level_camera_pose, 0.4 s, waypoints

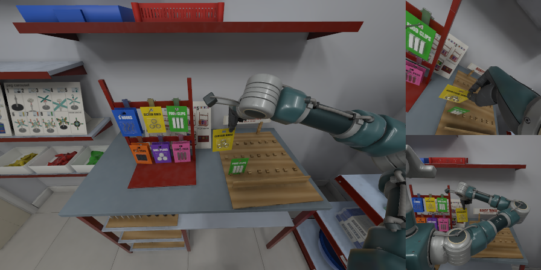R 102 287 403, -4 98 18, 7 -18 98, 0, tips 15 39 125, 17 51 125, 6 45 64, -10 42 57, -22 41 52. Base. Camera 626, 0 62 78, 100 0 0
R526572351496598518507482598000t500500500i500500500m500500500r500500500l500500500 B500500500

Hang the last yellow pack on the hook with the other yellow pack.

R500567350496598517508483598000t502510497i501496498
